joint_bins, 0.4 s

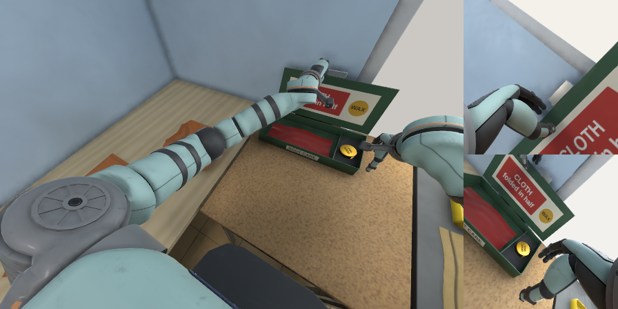R joints 60 41 -41 107 70 -111 95, 562 -129 132, 1 0 -100, 100 -2 1, 63, tips 13 1 105, 18 76 105, 3 77 105. L joints 65 20 -32 68 -3 -52 72, 770 88 215, 72 -1 -70, -70 1 -72, 28, tips 13 -19 105, 17 -60 106, 4 -60 105. Torso joints 214. Base. Camera 146 41 547, 48 36 -80, 51 -86 -8

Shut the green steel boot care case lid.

122 147 132 168 155 101 159 200 128 128 128 128 128 128 128 128 128 138 124 127 104 121 143 129 88 128 128 128 128 128 128 128 128 128 128 128 128 128
